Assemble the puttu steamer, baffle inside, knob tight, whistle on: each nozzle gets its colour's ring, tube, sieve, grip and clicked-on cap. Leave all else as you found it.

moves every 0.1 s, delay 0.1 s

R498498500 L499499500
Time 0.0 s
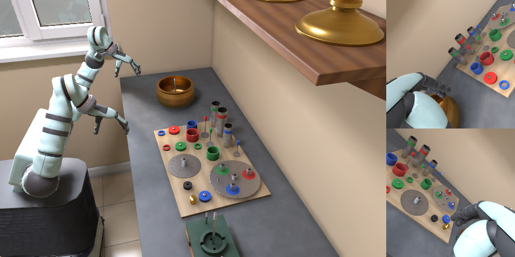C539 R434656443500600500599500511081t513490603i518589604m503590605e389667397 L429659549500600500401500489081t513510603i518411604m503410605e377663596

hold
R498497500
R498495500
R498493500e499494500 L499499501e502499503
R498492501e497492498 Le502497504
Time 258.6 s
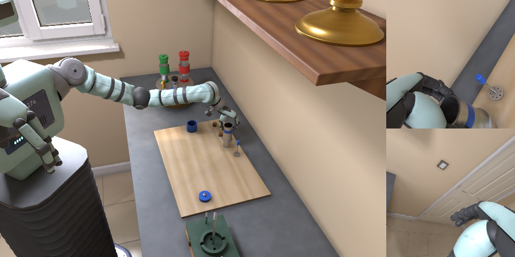C539 R444573327500600500591500458081t513490603i518589604m503590605e365575325 L541701505500600500400500498034t513485604i520439605m506439605e446669516

L494475501
L484473505t501486498i499507499
L471475512t501484497i499508499m499508498
L462478519t501482496i499509498
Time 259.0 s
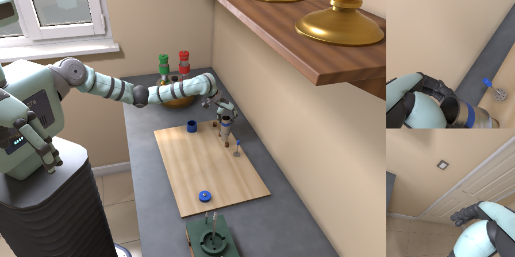C539 R444573327500600500591500458081t513490603i518589604m503590605e365575325 L537691506500600500400500498034t513485604i520439605m506439605e445669518

L458479523500499500500m500509497
L457481526t501482496
L458481529
L460482531e474502524
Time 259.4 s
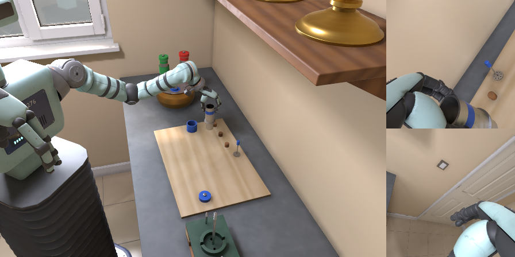C539 R443573327500600500591500458081t513490603i518589604m503590605e365575325 L519683517501600500400501497033t512485604i520439605m506439605e433673530

L462482533e474500522
L464482535e474497523
L465483537500499501500e474494522
L467484539e474494520
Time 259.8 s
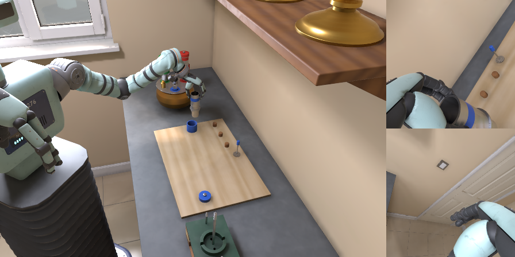C539 R444573327500600500591500458081t513490603i518589604m503590605e366575326 L503676532501600500400501497033t512485604i520439605m506439605e421673541

L469483541e476492518
L471484543e479492516
L474486544e482491514
L476487546501499501500e485491512
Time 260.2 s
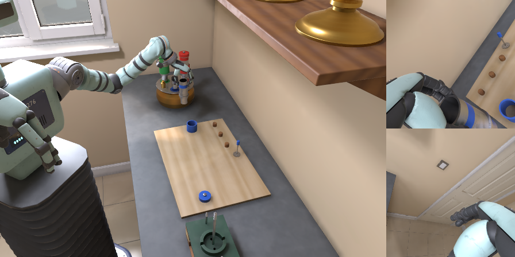C539 R443573327500600500591500458081t513490603i518589604m503590605e366575326 L490669550501600499400501497033t512485604i520439605m506439605e411671548

L478487547e489490510
L481488548
L484490549
L487493546
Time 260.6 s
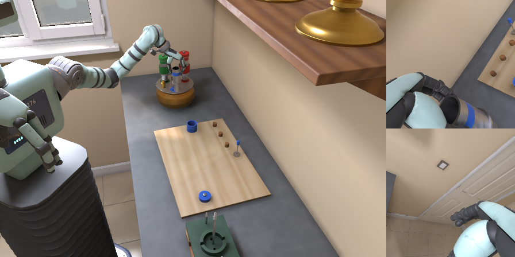C539 R444573327500600500591500458081t513490603i518589604m503590605e366575326 L482665571500600500400500496033t512485604i520439605m506439605e405666553

L490496541
L494500531501499500500e506495501
L497504519
L498504510
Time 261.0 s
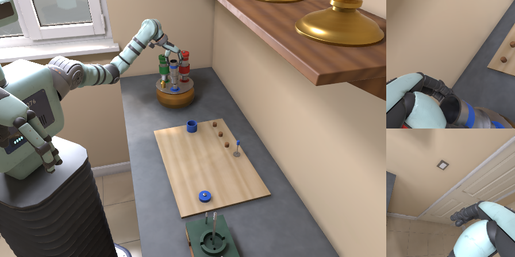C539 R444573327500600500591500458081t513490603i518589604m503590605e366575325 L479665587500600499400500496033t512485604i520439605m506439605e406662555

hold
L498498500
hold
hold
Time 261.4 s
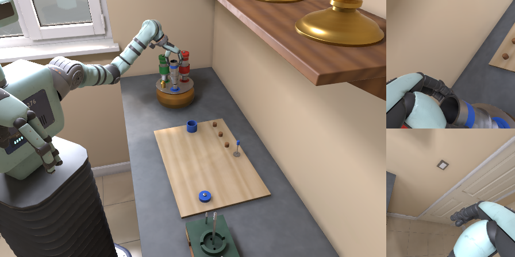C539 R444573327500600500591500458081t513490603i518589604m503590605e366575325 L479666589500600500400500495033t512485604i520439605m506439605e407662555

L499500500
L500503500
L499504499
L499504499
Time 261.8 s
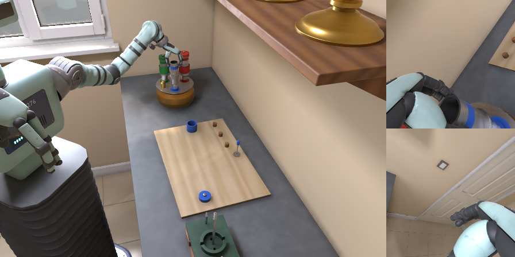C539 R444573327500600500591500458081t513490603i518589604m503590605e366575326 L479668589500600500400500495033t512485604i520439605m506439605e407663555

L499504499
L498504499
L498505500
L498506500
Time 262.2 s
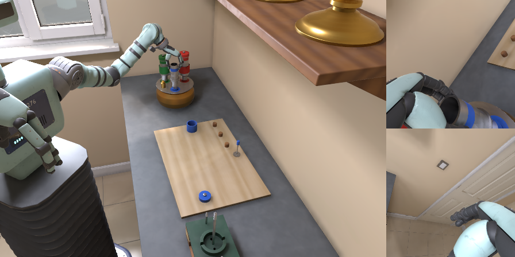C539 R444573327500600500591500458081t513490603i518589604m503590605e366575325 L479671589500600500400500495033t512485604i520439605m506439605e407664554

L499505499
L499504499
hold
hold
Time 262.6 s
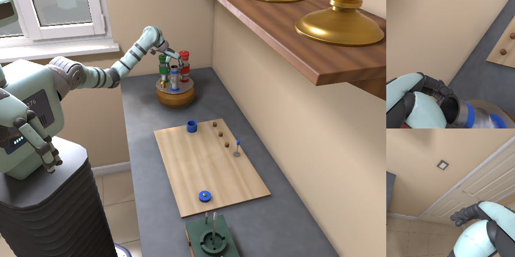C539 R444573327500600500591500458081t513490603i518589604m503590605e366575326 L479674589500600500400500495033t512485604i520439605m506439605e406666553

hold
hold
hold
hold
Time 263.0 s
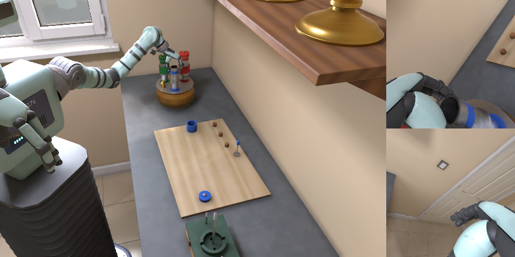C539 R444573327500600500591500458081t513490603i518589604m503590605e366575326 L479674589500600500400500495033t512485604i520439605m506439605e406666553

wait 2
L498498499t501491499i499505499m500504499
Lt500499500i500501500m500501500
Lt500501500i500499500m500499500
Lt500501500i500498500m500498500
Lt500501500i500497500m500498500
Lt500502500i500497500m500497500
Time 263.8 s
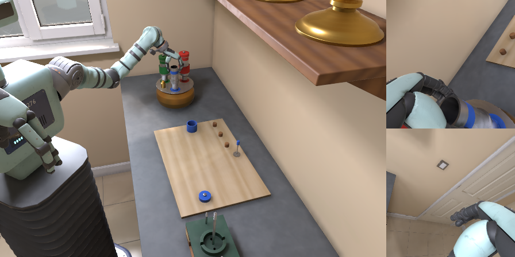C539 R444573327500600500591500458081t513490603i518589604m503590605e366575326 L479674589500600500400500495037t512487605i521437605m506437606e406666553

Lt500507500i500493500m500492500
Lt500505500
hold
Lm500499500
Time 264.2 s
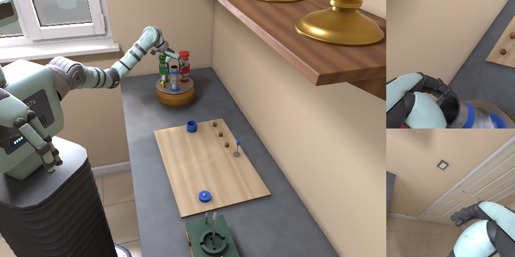C539 R444573327500600500591500458081t513490603i518589604m503590605e366575326 L479674589500600500400500495049t512492605i521431606m506430606e406666553

L499494500
L499488500
L498484496
L499484489e501497501
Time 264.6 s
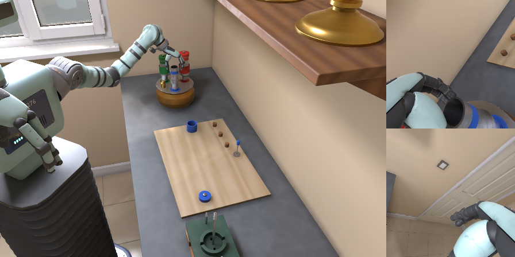C539 R444573327500600500591500458081t513490603i518589604m503590605e366575326 L479671589500600500400500495050t512493605i521430605m506430606e407665553

L502488477500501500500e500503498
L506496463500503500500e498508496
L509502454500504500500t501494500i499505500m500506500e498512493
L512505450500504500500t500489500i499511500m500512500e501513491
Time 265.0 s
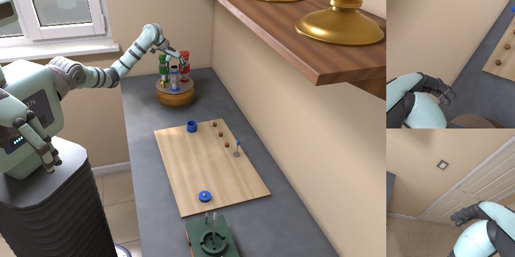C539 R443573327500600500591500458081t513490603i518589604m503590605e366575325 L481668577500600501400500498050t512492605i521430605m506430606e406666553

L515507450499503500500t500488500i500512500m500512500e505512490
L517508450499503500500t500491500i500505500m500506500e509511489
L519509451499504500500t500496500i500504500m500503500
L521510453499504499500t500500499m500502500
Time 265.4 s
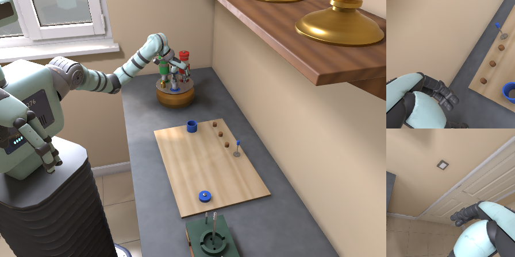C539 R444573327500600500591500458081t513490603i518589604m503590605e366575326 L489672555499600501400499503027t513481605i520441606m506441606e408671549

L524510454499504499500t500496499i500505499m499504499
L525510455499504500500t500498500i500501500m500501500e523508482
L527511456499504500500e526508479
L529511457500504499500m500499500e526506478
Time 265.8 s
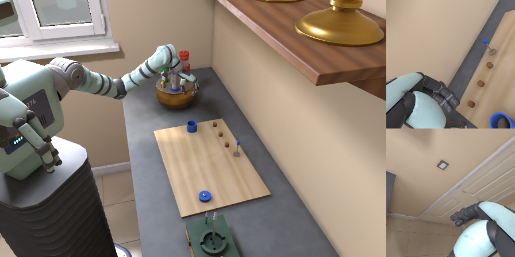C539 R443573327500600500591500458081t513490603i518589604m503590605e366575326 L500677535499600501400499509022t513478604i520444605m505444605e416674543

L530511459500504499500e526504477
L532511460499504499500e527503475
L533511462499504499500e527501473
L534512463499504499500
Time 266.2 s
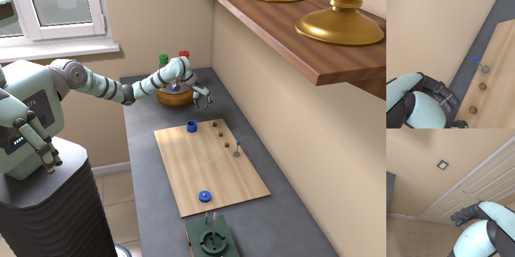C539 R444573327500600500591500458081t513490603i518589604m503590605e366575326 L514683517499600500401499514022t513478605i520443606m505443605e428676533

L536512465500503499500
L538513467500503499500
L539513469500504499500
L539514471500504499500
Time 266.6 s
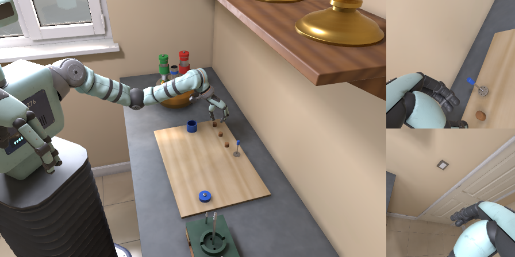C539 R444573327500600500591500458081t513490603i518589604m503590605e366575325 L531689502499600500402499520022t513478605i520443606m505443605e441673520

L537514475500503499500
L533512480500502499500
L526510486
L517509492500501498500
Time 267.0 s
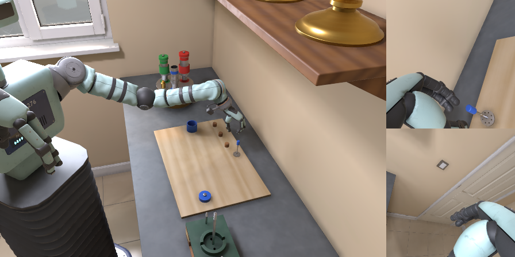C539 R444573327500600500591500458081t513490603i518589604m503590605e365575325 L547696492499600500403499524022t513478605i520443606m505443605e453665508

L508506496
hold
hold
hold
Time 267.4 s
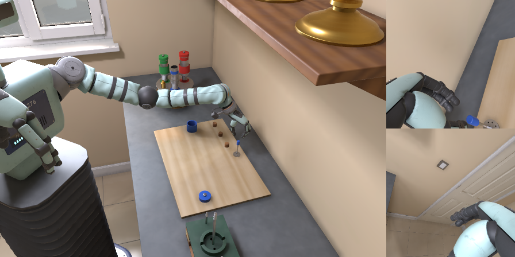C539 R443573327500600500591500458081t513490603i518589604m503590605e365575325 L551698490500600500403500525022t513478605i520443606m505443605e456661504

hold
hold
L499502500
L499507500
L499514500
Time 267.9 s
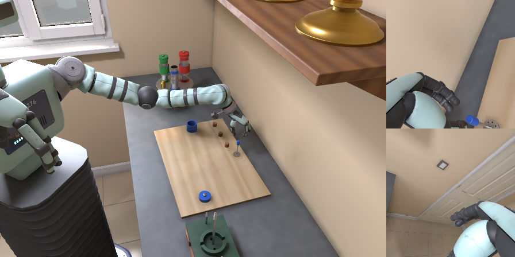C539 R444573327500600500591500458081t513490603i518589604m503590605e365575325 L551699490500600500403500525022t513478605i520443606m505443605e456661504

L499518500t500497500i500504500m500503500
L499515500t500495500i500506500m500505500
L499509500t500495500i500506500m500505500
L498504500t500495500i500506500m500505500
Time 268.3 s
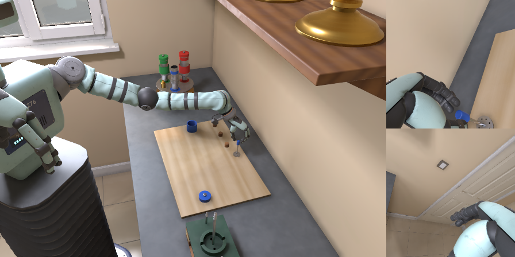C539 R444573327500600500591500458081t513490603i518589604m503590605e365575325 L551706490500600500403500525017t513476605i520446606m505446605e456662503

L498500500t500495500i500506500m500505500
Lt500495500i500506500m500505500
Lt500500499i500502500m500505500
L498497500t500497499i499503499m500501499
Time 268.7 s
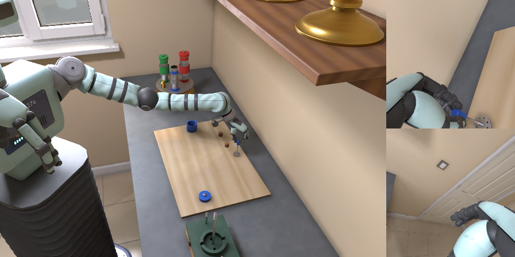C539 R443573327500600500591500458081t513490603i518589604m503590605e365575325 L551708490500600500403500525008t513472605i520452606m505451606e456662502

L498492500t501493498i499504498m500502498
L497485502m500501499
L490477512t501494498
L482472522
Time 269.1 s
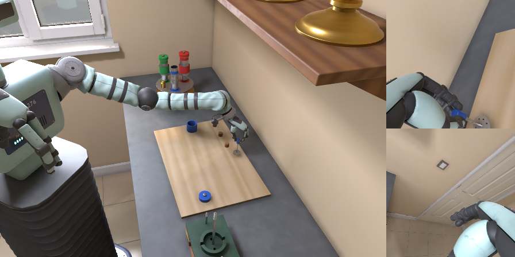C539 R444573327500600500591500458081t513490603i518589604m503590605e365575325 L551705491500600500403500524006t513471605i520453606m505452605e455662503

L476470531500499500500m500502499
L473469535
L472469537500499501500
L472470537500498501500
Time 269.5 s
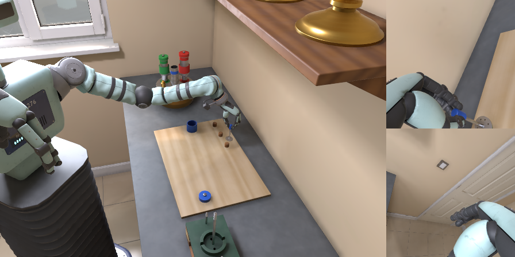C539 R443573327500600500591500458081t513490603i518589604m503590605e365575325 L542693503501600500403501524006t513471604i520453606m505452605e448667515

L472471537
L472472537500499500500
L471472538500498501500e485497524
L471472538
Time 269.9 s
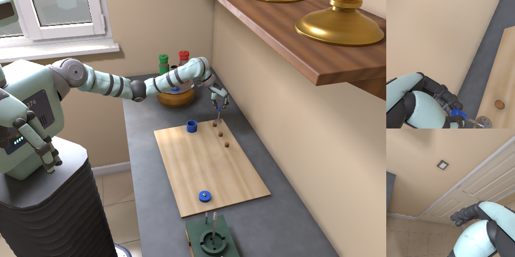C539 R444573327500600500591500458081t513490603i518589604m503590605e365575325 L530681519501600500402501521006t513471604i520453606m505452605e441667528

L471473538500499500500
L471473538500499500500
L471473538500499501500
L470473538500498501500e484487521
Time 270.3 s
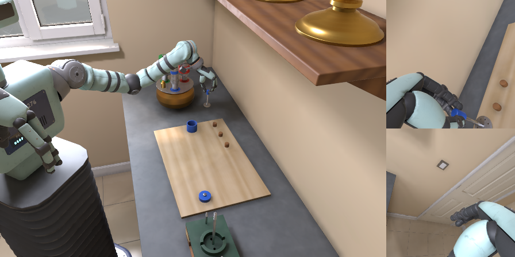C539 R444573327500600500591500458081t513490603i518589604m503590605e366575326 L518670536501600500402501519006t513471604i520453606m505452605e433664539

L470474538e484488519
L470474538500499500500e484487518
L470475539500498500500e484486518
L470476539e484485517
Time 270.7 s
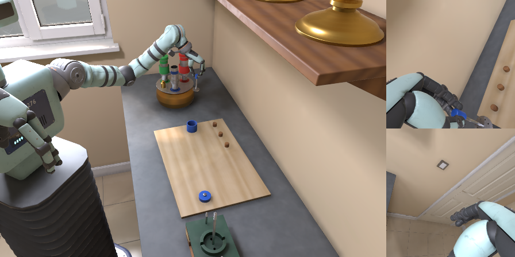C539 R444573327500600500591500458081t513490603i518589604m503590605e366575325 L505659553501600500402501518006t513471604i520453606m505452605e426659548

L470477539500498501500e486484515
L469477540e486483514
L469480540501499501500e488483513
L469483539501498500500
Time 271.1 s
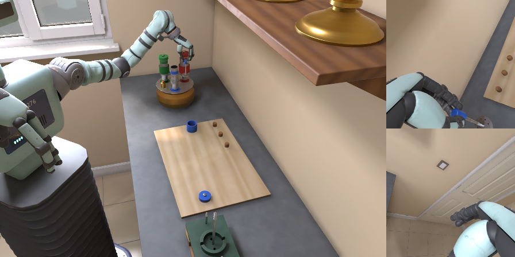C539 R444573327500600500591500458081t513490603i518589604m503590605e366575325 L493650570501600499401501515006t513471604i520453606m505452605e419652555

L472488536
L476493530
L484501520500499501500
L491506511
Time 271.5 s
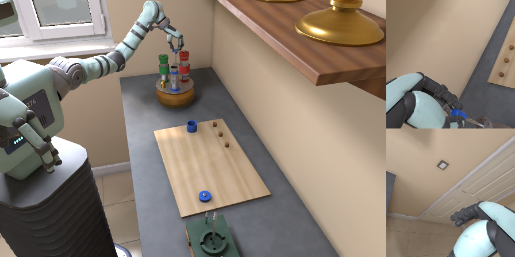C539 R443573327500600500591500458081t513490603i518589604m503590605e366575326 L481645586501600500401501514006t513471604i520453606m505452605e414648559

L495505504
hold
hold
hold
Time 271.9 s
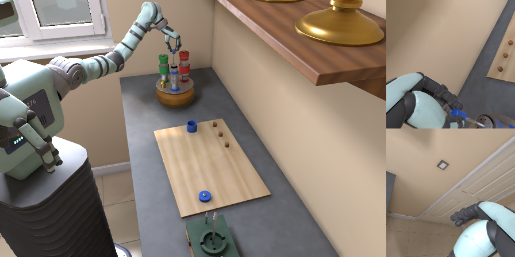C539 R444573327500600500591500458081t513490603i518589604m503590605e366575326 L479648589500600500401500513006t513471604i520453606m505452605e413649559

L500500500
L502502500
L501504499t501495499m500503498
L500505499
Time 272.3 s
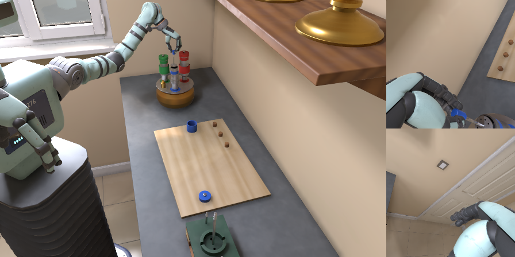C539 R443573327500600500591500458081t513490603i518589604m503590605e366575326 L480648589500600500401500513006t513471604i520453606m505452605e413649558

L499505499
L498505499e502508496
L498504500
hold
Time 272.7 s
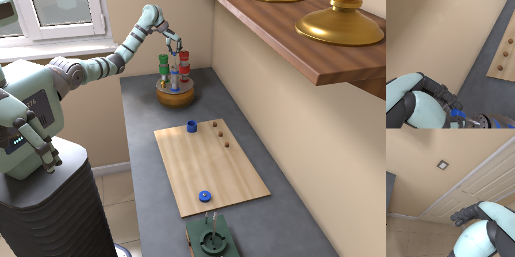C539 R443573327500600500591500458081t513490603i518589604m503590605e366575326 L480651589500600500401500513006t513472605i520454605m506453604e414651557

hold
hold
L498496500m500501500
L497492500
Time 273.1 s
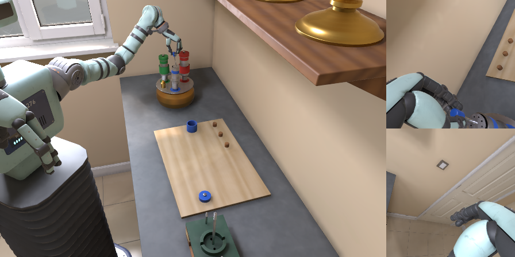C539 R443573327500600500591500458081t513490603i518589604m503590605e366575326 L480651589500600500401500513007t513472605i520454605m506453604e414652557

L496489500
L496488499
L496491498
L497495499
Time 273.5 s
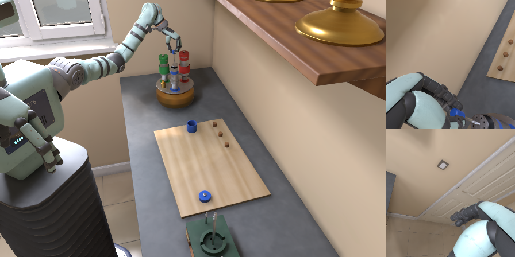C539 R444573327500600500591500458081t513490603i518589604m503590605e366575326 L479648589500600500401500513006t513472605i520453605m506452605e414649558

hold
hold
hold
hold
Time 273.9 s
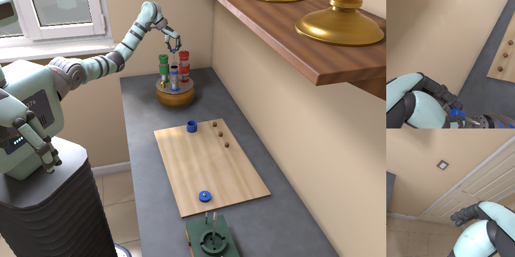C539 R443573327500600500591500458081t513490603i518589604m503590605e366575326 L479648589500600500401500513006t513472605i520453605m506452605e413649559

L497502497
L496505495
L497506497
L498506499
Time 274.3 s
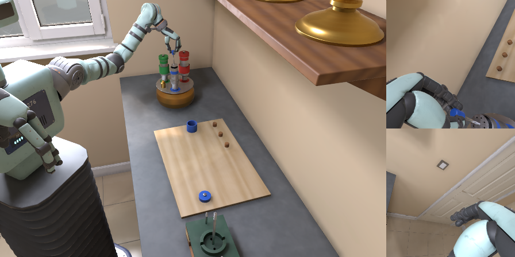C539 R444573327500600500591500458081t513490603i518589604m503590605e366575326 L478649588500600500401500513006t513472605i520453605m506452605e412651558

L498506499
L499505499
L499502500
hold
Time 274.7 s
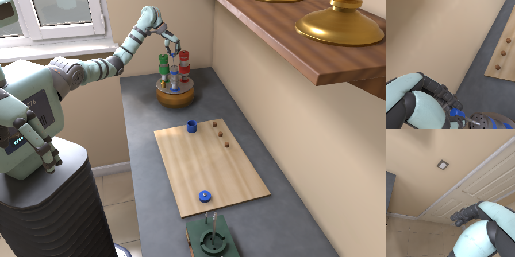C539 R444573327500600500591500458081t513490603i518589604m503590605e366575326 L478653588500600500401500513006t513472605i520453605m506452605e412653557

L498498499
hold
L498500500
L500507501
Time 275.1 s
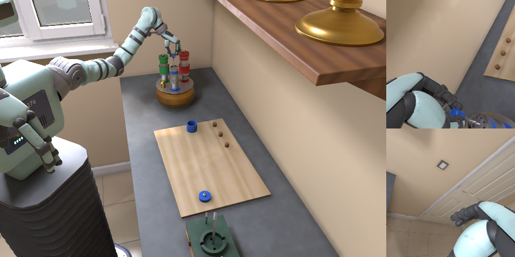C539 R444573327500600500591500458081t513490603i518589604m503590605e366575326 L478653588500600500401500513006t513472605i520453605m506452605e412653557

L502514502
L501517502t501493498i500502499e504513492
L499518500
L499517499
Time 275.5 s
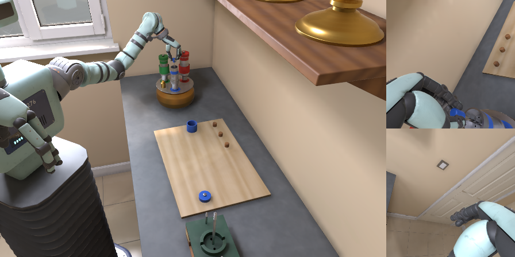C539 R444573327500600500591500458081t513490603i518589604m503590605e366575326 L479660589500600499401500513006t513471604i521453605m506452605e413657555

L498516499
L498512499
L498505499t500496499
L499499500t500499500i500501500m500501500
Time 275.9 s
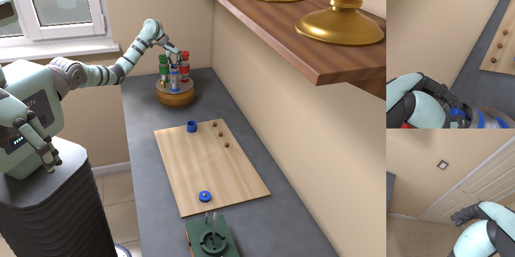C539 R444573327500600500591500458081t513490603i518589604m503590605e366575326 L479667589500600500401500513006t513471604i521453605m506451605e413662553

L499495500t500501500i500499500m500499500
L498495499t500501500i500498500m500498500
L498496499t500502500i500498500m500498500
Lt500502500i500497500m500497500
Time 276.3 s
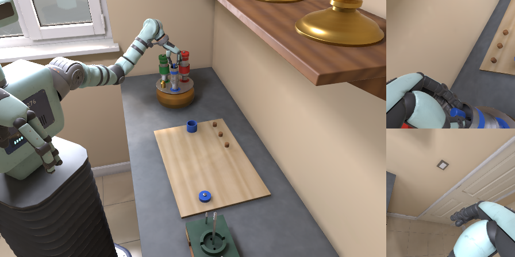C539 R444573327500600500591500458081t513490603i518589604m503590605e366575326 L479666589500600500401500513009t513472605i521451606m506450605e413662553

Li500496500
Li499497500
hold
hold
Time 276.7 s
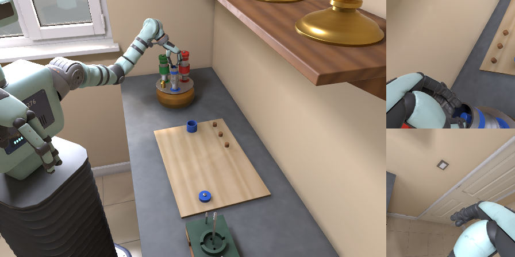C539 R444573327500600500591500458081t513490603i518589604m503590605e366575326 L479666589500600500401500513014t513474605i521447606m506447605e413662553

L499492499
L500487496499499500500
L503489487495497499500
L508496477490495499500t500502500i500498500m500498500
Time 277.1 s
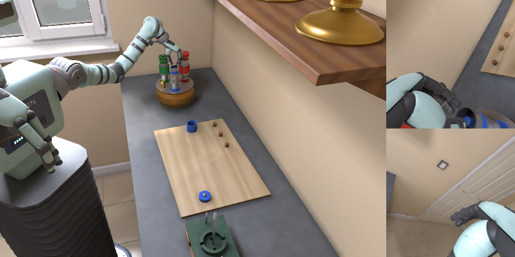C539 R444573327500600500591500458081t513490603i518589604m503590605e366575326 L480663588500600498401500511014t513474605i520447606m506447605e413660554

L512508469487493499500t500508500i500492500m500492500e503516489
L514519464485492498500t500513500i500487500m500487500e504525483
L514526463484491498500t500517500i500484500m500483500e502529479
L514530463484491498500t500517500i500484500m500483500e501531476
